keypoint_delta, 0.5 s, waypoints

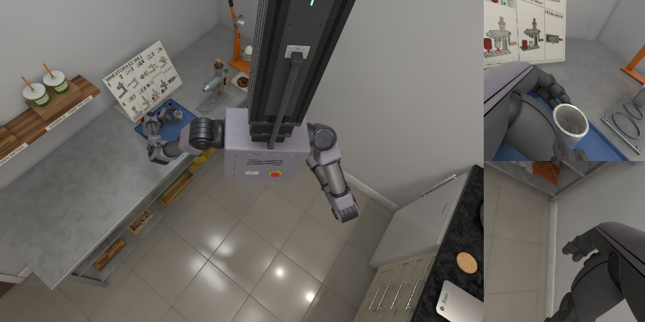R 525 1419 748, 36 92 -14, -26 25 93, 96, tips 15 -12 123, 26 105 124, 5 106 125, -16 106 122, -40 102 103. L -291 1425 1048, 80 50 33, 38 -1 -92, 62, tips 15 -8 124, 24 -85 125, 5 -85 125, -11 -40 66, -27 -37 59. Base. Camera 1475, 6 88 46, 100 -7 0

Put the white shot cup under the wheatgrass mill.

R500500500t500500500i500500500r500500500 L499500499495501511503501490t500494500i500505500m500505500r500499500l500500500 B500500500
